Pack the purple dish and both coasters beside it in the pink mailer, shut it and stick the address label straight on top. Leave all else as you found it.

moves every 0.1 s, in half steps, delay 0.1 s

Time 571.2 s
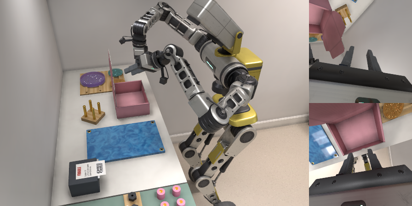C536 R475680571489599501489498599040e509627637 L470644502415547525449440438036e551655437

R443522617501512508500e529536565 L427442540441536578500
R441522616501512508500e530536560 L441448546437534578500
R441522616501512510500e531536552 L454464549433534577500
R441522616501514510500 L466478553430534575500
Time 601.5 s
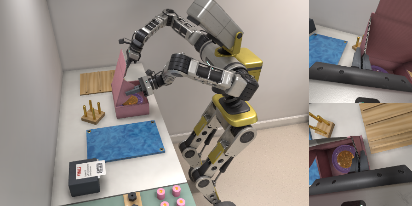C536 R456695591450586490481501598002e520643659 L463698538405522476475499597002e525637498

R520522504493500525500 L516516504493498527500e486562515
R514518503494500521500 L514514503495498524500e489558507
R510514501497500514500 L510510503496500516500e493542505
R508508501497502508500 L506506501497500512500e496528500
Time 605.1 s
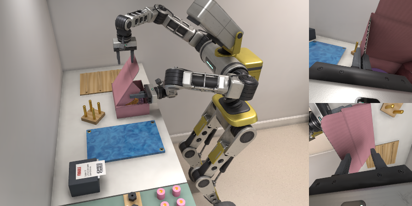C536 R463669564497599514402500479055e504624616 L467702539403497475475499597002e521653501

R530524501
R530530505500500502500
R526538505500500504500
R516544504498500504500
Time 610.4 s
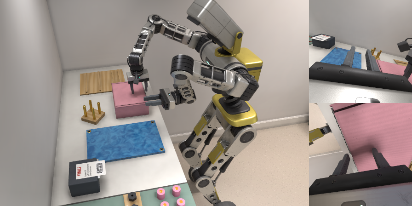C536 R478714566505599515403508478064e498640623 L488691512403497475475498597030e527633488

hold
hold
hold
R499478506 L489504475512494497510
R496454520500500500500e514474518 L476508445527488493500
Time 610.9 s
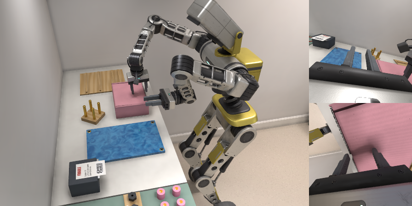C536 R478715566505599515403508478064e498640623 L488691512403497475475497597031e527633488

R482446552499500508500 L465510416543482489500
R471454585499500512500 L459512399554476486500
R462462609497500514500 L453514394562474485500e563512358
R460466612496500516500 L455518395564474483500e579542348
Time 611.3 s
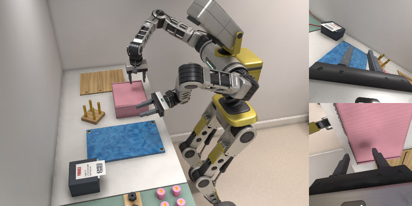C536 R474704580499599514402502478063e503636633 L480694493409516462459469586040e533631469

R460468612496500518500 L457518395564472483500e585558362
R460470612498500518500 L457516397562472483500e579548400
R460470612498500516500 L456516401562474483500e570526431
R463472603498500516500 L458516401562474483500e557514454
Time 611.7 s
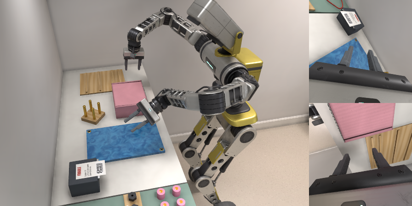C536 R465698604486598511403489478063e515639653 L470697471421546459439442554040e549641442

R471478581499500512500 L458516401562472483500e542514468
R480484556499500508500 L456514403562472485500e528512479
R489492529 L456514405562474485500
L459512409558476486500
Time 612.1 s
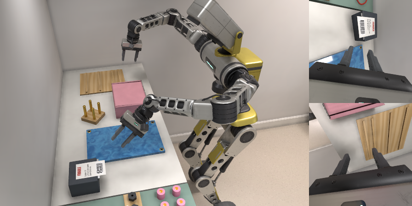C536 R460693619479597509404481478063e524643663 L461701450436571472424436511040e559643434

L467506428545482491500
L477504451531488493500
L488502477515494496500
L497502494504498498500
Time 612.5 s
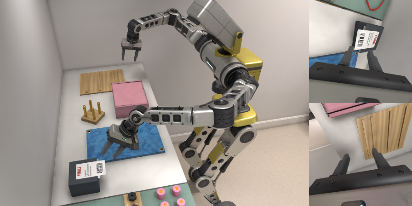C536 R460693619479597510404481478063e524644663 L455702436443581487420442483040e557648434

hold
L500500500
L498502498
L488516495
L477534491
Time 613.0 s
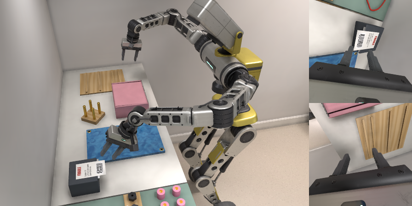C536 R460693619479597510404481478063e524644663 L454702436444582488420442482040e557648435

L469546489
L467550488
L473540491
L483526494
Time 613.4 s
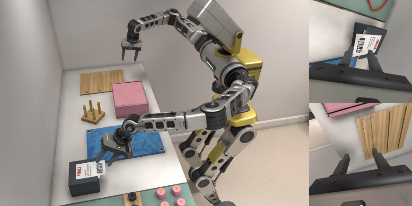C536 R460693619479597510404481478063e524644663 L449711433444582488420443482040e550653438

L492512497
hold
hold
hold
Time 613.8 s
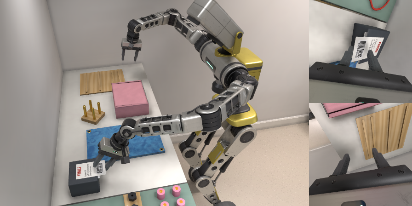C536 R460693619479597510404481478063e524644663 L446715433444582488420442482040e548656440

L500500500500498500460
hold
hold
hold
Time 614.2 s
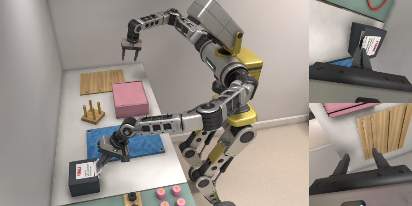C536 R460693620479597510404481478063e524644663 L445712433442580487422440482000e548655439

L504508500
L496486500e485488512
L484454496
L472422495
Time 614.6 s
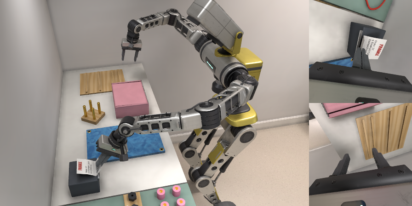C536 R460694619479597510404482478063e524644663 L444710432443581487421442482000e547654440

R500498500 L478410502
L491404513
L507418545e510450505
L520450591
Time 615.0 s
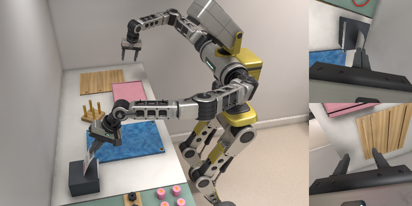C536 R460693619479597510404481478063e524644663 L441691434444582487421442482000e544648445

L527476622
L528486632
L528486632e498460520
L528488634500502498500
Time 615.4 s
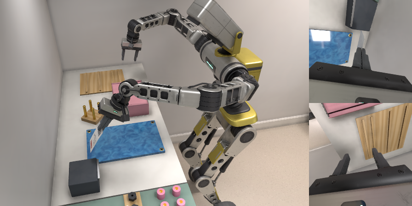C536 R460693619479597510404481478063e524644663 L446685459444581487421442482000e547639445

L526490634
L524496633
L522500631e470474553
L520500631e467474563
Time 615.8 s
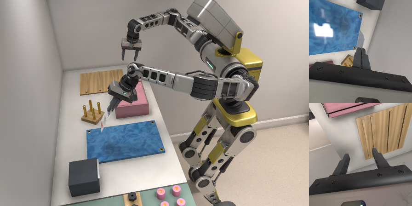C536 R460693619479597510404481478063e524644663 L452683487444582487420443482000e543633452

L520504633e466480571
L518510631e464488577
L516512630e465492583
L516512630e466496589
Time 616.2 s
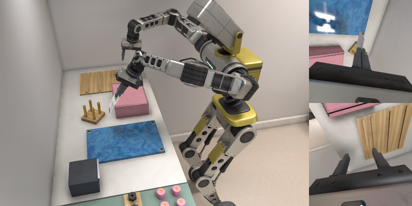C536 R460693619479597510404482478063e524644663 L456684515444582487420443482000e536628467

L516514630e470502595
L516514628e475508600
L514514628e481514603
L515514626e489518605
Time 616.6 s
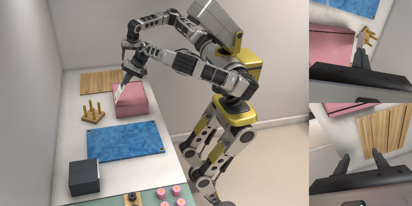C536 R460693619479597510404482478063e524643663 L459687543444582487420443482000e529628488

L514512610
L511508582
L505504549
L502502518
